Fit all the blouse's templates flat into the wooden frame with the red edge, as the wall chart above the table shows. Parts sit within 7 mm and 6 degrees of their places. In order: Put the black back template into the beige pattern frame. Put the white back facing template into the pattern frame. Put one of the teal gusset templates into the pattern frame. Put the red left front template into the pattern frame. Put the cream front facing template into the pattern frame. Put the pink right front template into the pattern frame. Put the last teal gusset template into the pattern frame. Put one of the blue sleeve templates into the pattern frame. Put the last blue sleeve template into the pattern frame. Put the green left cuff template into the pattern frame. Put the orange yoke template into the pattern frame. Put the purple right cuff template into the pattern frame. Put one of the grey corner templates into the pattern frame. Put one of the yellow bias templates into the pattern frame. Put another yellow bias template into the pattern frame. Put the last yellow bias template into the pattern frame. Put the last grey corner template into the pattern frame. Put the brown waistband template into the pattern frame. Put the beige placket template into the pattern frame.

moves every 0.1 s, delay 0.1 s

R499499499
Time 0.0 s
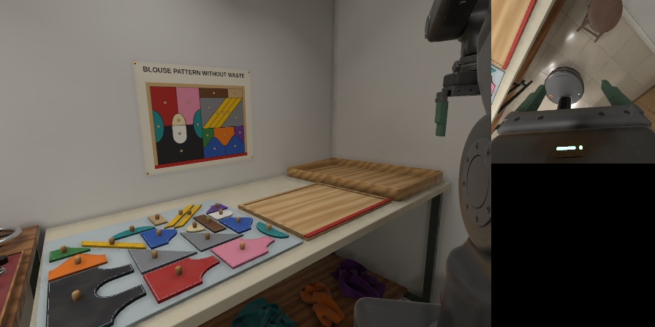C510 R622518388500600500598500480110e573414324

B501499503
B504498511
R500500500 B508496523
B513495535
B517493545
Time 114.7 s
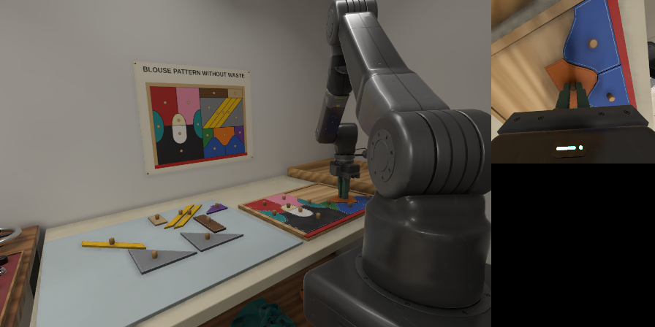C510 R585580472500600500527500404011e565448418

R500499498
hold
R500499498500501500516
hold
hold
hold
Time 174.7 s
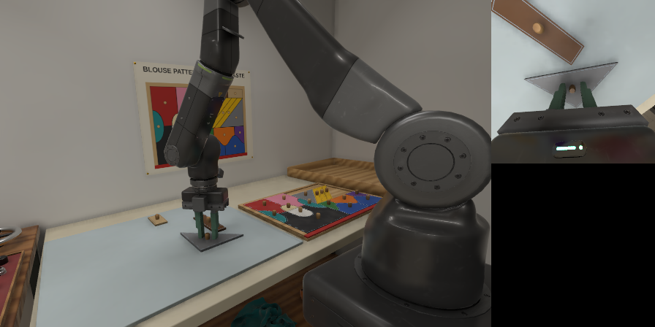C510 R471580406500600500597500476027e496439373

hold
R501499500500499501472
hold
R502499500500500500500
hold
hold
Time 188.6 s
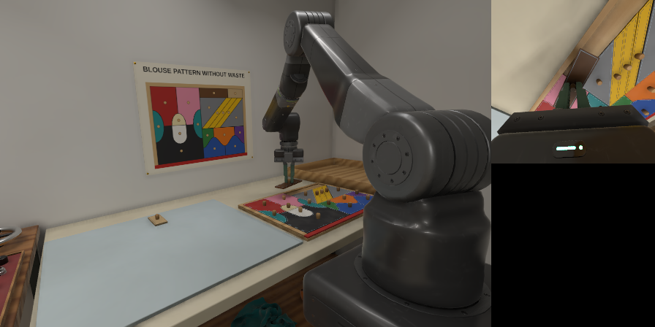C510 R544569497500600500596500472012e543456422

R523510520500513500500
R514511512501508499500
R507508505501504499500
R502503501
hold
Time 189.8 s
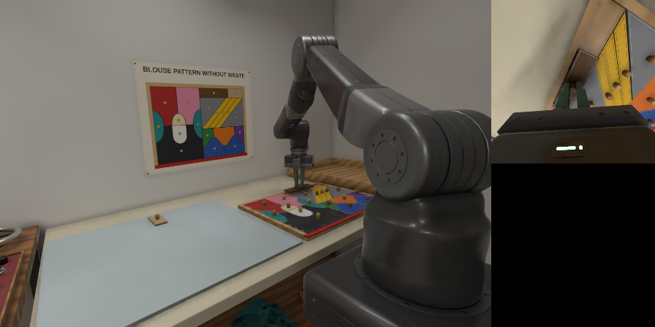C510 R552578504500600499591499458012e546466429

R499504498
R499501499
hold
hold
hold
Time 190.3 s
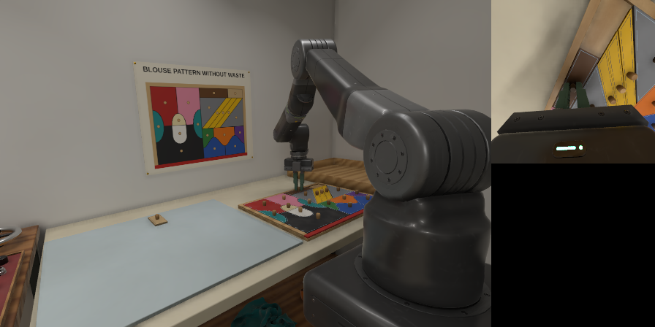C510 R551580504500600499591499458012e546467430

hold
hold
R499498498
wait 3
R499499499500500499516
hold
R500499499500500500500
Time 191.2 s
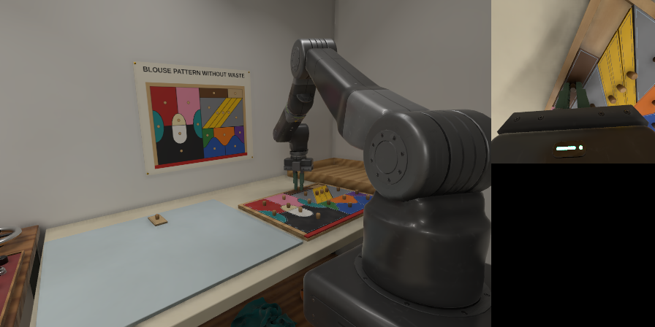C510 R551580504501600499591499459012e545467429

hold
R500499498
hold
R499493499
R500483499
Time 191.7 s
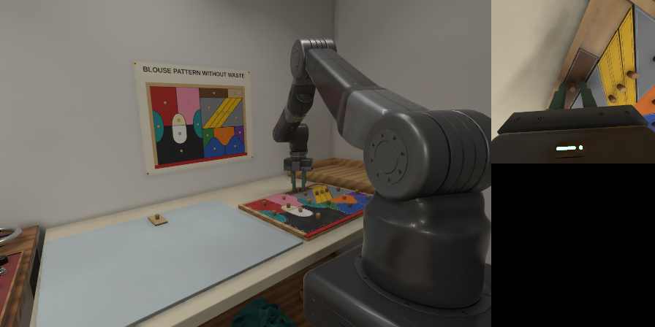C510 R551580504501600499591499458028e546466429

R495478496
R487482491
R475488487
R464492482
R454494476
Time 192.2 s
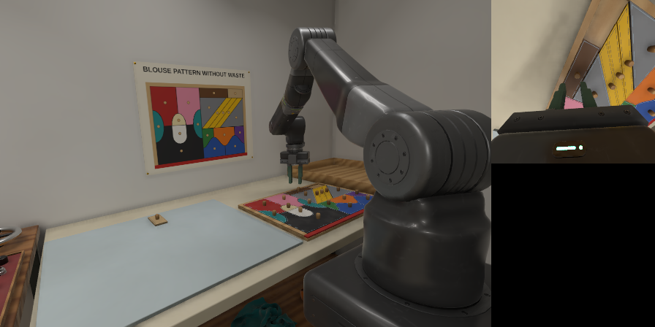C510 R543571500501600499591499458028e540459424

R447497471
R442498469
R440499468
R440499468
R441499468
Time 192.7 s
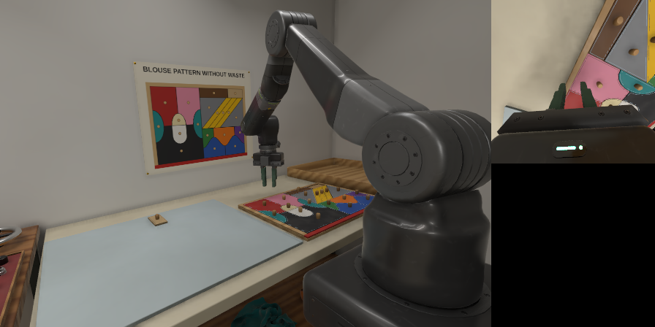C510 R513570486501600499591499458028e524453414

R441499469500499501500
R441499469
R441499469
R441499469
R441499469
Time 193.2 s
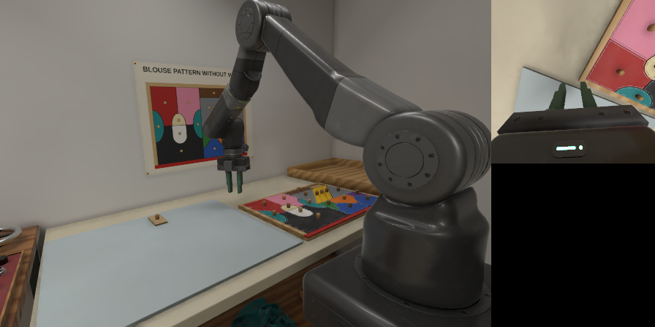C510 R480570470501600499591499459028e507453404

R441500469
R441500469
R441499469501499501500
R443499470
R446499471
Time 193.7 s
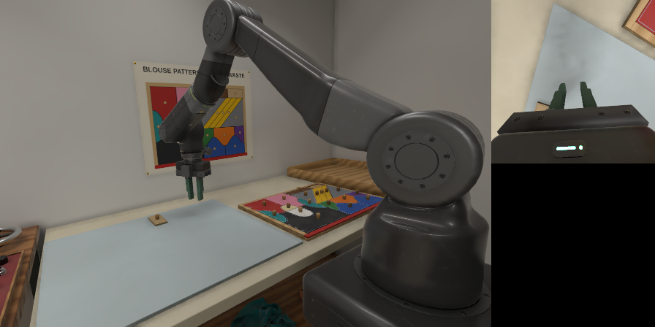C510 R447570455500600500592500460028e491458393

R452501475
R462505479
R473507485
R483508491
R492506495
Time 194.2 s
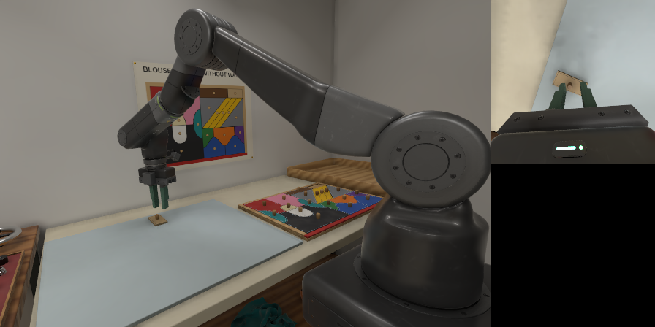C510 R426573444500600500592500460028e481466388

hold
hold
hold
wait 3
R502499501
hold
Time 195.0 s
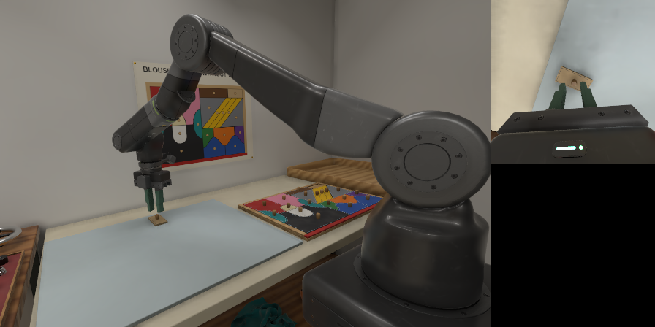C510 R424574443500600500592500460028e480467387

hold
hold
R503507499
R504514499
R503514500
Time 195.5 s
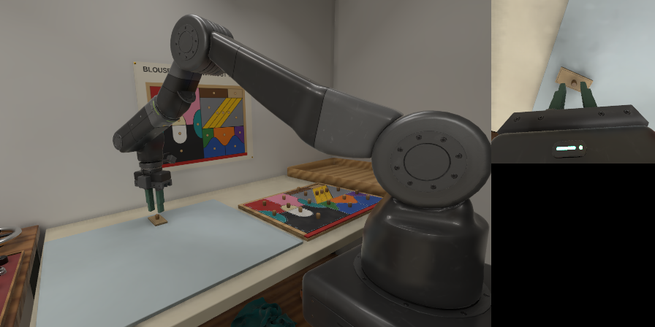C510 R425577444500600500592500460028e480468388

R501509500
R501504500
hold
hold
R501499500500500500472
hold
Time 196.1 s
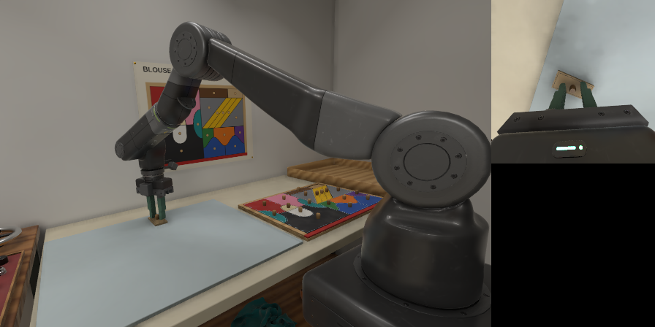C510 R425580444500600500592500460028e479470389

hold
hold
R501497499
R501487499
R503477500
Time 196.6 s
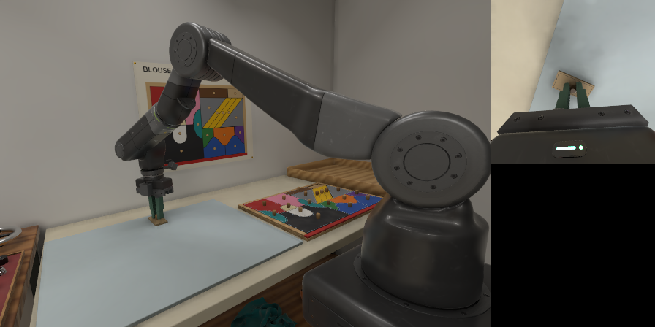C510 R425580444500600500592500460012e479469388

R510476505500497500500
R520481510500494500500
R531486516500491500500
R540489522500489500500
R549494527500486500500
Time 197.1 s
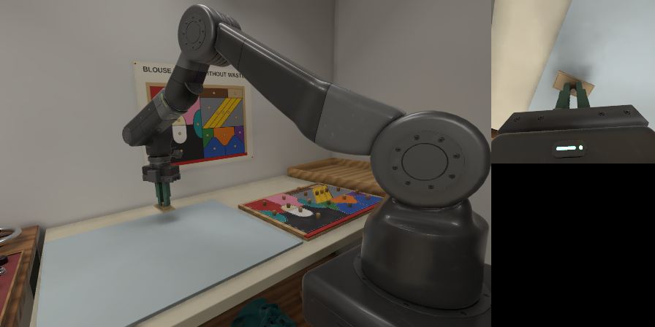C510 R435570449500600500595500470012e488459391

R555497530500483500500
R559499531500482500500
R559499531500483500500
R559499532500483499500
R558499532500482499500
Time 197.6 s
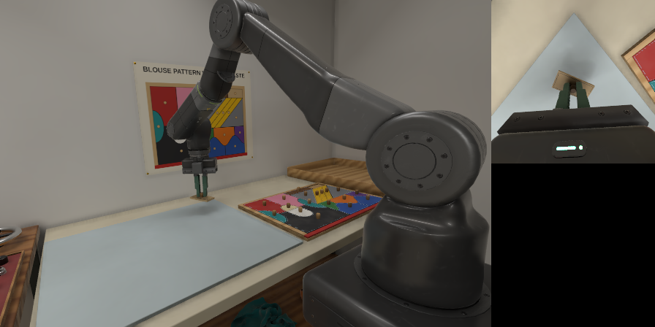C510 R465569464499600500600501500012e503453401

R559499531500482500500
R558499531501483500500
R558499531501483500500
R558499531500482499500
R558499531500482499500
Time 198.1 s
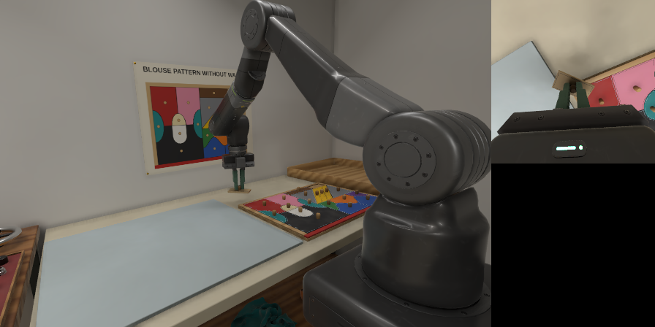C510 R497569481499600500594501533012e520453412

R558499531500482500500
R558499531501483500500
R558500531501483500500
R558499531500482499500
R558499531500482499500
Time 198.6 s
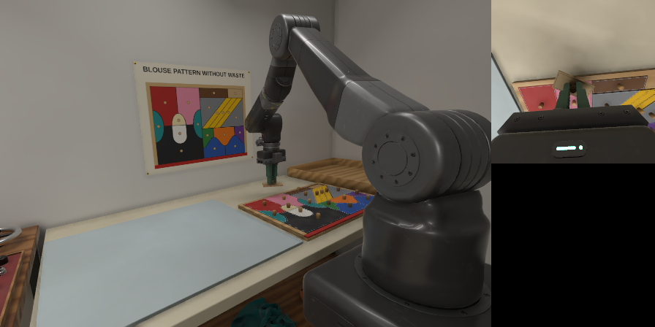C510 R529569497499600500578501562012e536458422

R557499531501482500500
R557499531501483500500
R555499529501484500500
R551500527501484500500
R542504522500487499500
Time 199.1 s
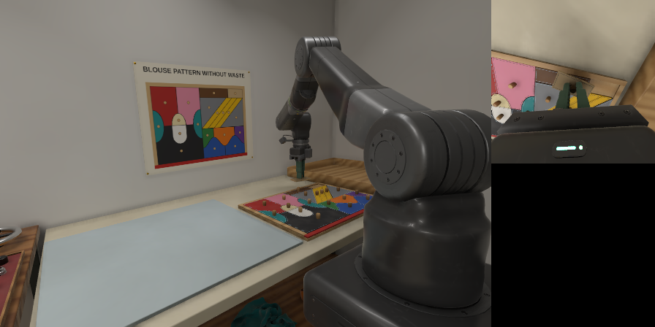C510 R560569513499600500555501584012e553469432

R533509517500490499500
R521511511501493500500
R513510506501496500500
R506506502
hold
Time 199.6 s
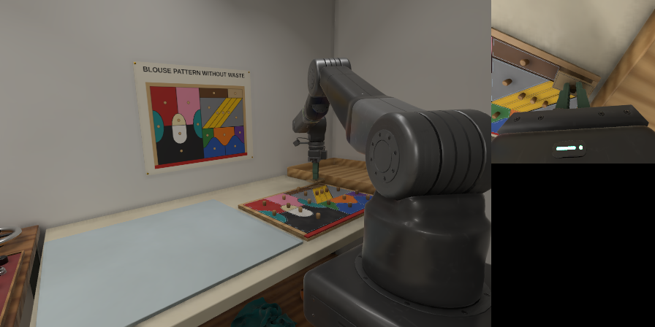C510 R574574520500600500542501591012e559479436

hold
hold
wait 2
R498498498
hold
hold
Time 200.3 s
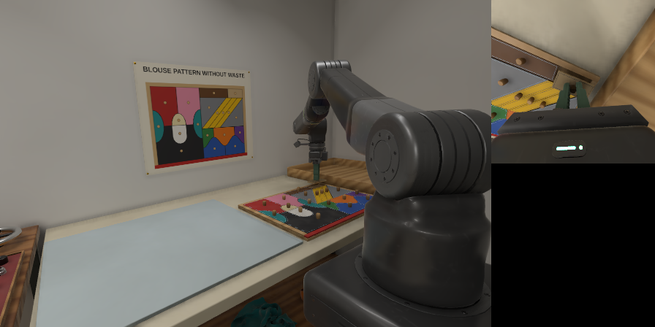C510 R574574520500600500542500591012e559479436

hold
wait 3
R499505498
R499511499
R499513499
R500510499
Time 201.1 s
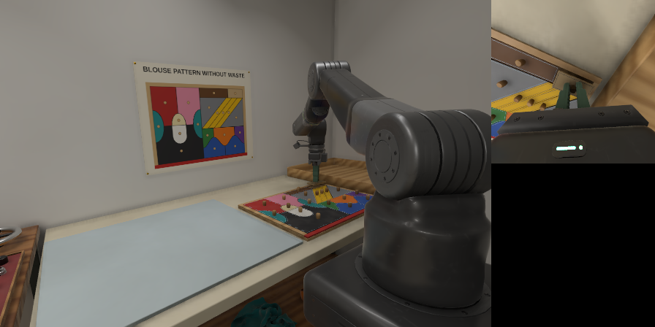C510 R573577520500600500542500591012e558481437

R500506498
R500502499
R500500499
hold
hold
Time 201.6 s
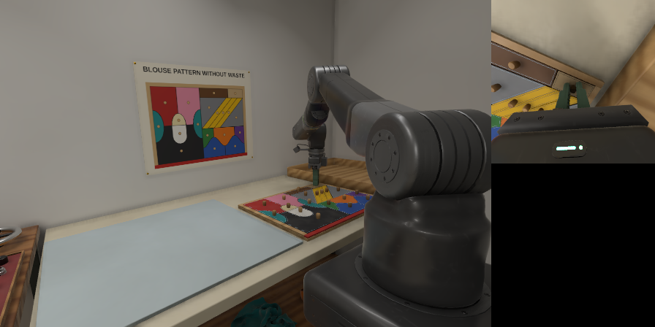C510 R573580520500600500542500591012e558482437

R500499499500500500516
hold
hold
hold
R499497498
R499489498
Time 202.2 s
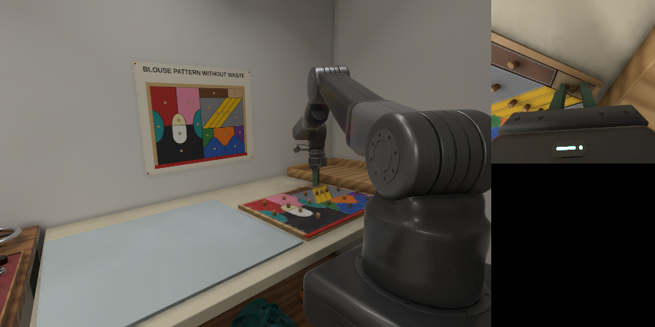C510 R573580520500600500542500591028e558482437

R500480498
R500478494
R500480488
R500474481
R500467476
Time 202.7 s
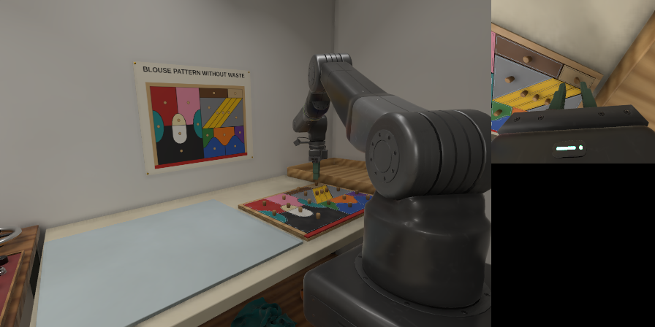C510 R573569516500600500542500591028e558471433

R500461471
R499460470
R499464473
R500471479
R500481486
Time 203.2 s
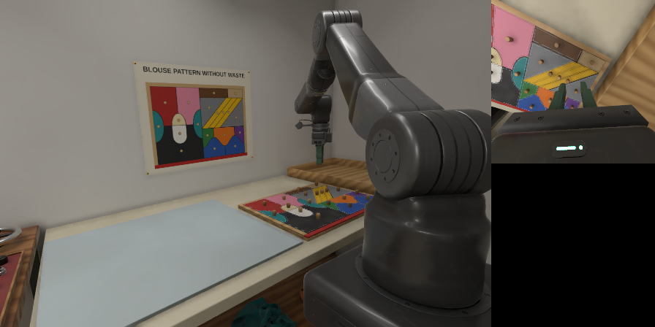C510 R573550502500600500542500591028e558451420

R500488491
hold
hold
hold
hold
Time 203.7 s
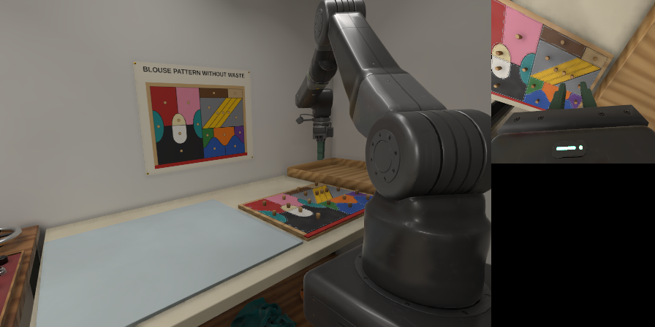C510 R573548500500600500542500591028e558448418

hold
hold
hold
hold
hold
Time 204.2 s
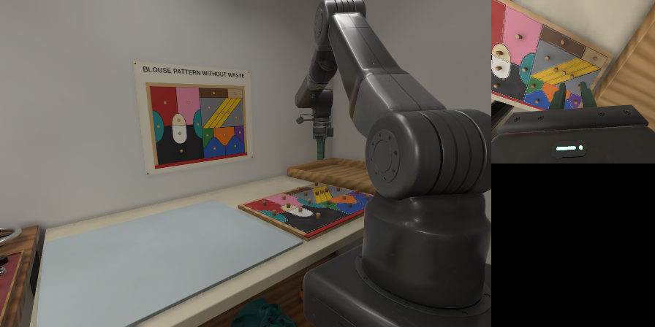C510 R573548500500600500542500591028e558448418

done
